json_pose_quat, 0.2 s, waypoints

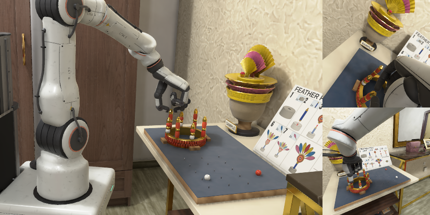R 361 401 123, 0 1 -100, 97 25 0, 6, tips 25 46 154, 26 84 157, 9 63 100, -14 59 88, -31 58 79. Camera 378 -963 527, -4 96 -27, 100 6 6
{"arm": {"position": [0.361, 0.401, 0.123], "rotation": [0.004, -0.612, -0.791, -0.001], "gripper": 0.006, "thumb": [0.025, 0.046, 0.154], "index": [0.026, 0.084, 0.157], "middle": [0.009, 0.063, 0.100], "ring": [-0.014, 0.059, 0.088], "little": [-0.031, 0.058, 0.079]}}

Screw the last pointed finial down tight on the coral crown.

{"arm": {"rotation": [0.001, -0.612, -0.791, 0.002], "thumb": [0.024, 0.048, 0.154], "index": [0.026, 0.085, 0.157], "middle": [0.008, 0.062, 0.105], "ring": [-0.014, 0.059, 0.091], "little": [-0.031, 0.057, 0.081]}}
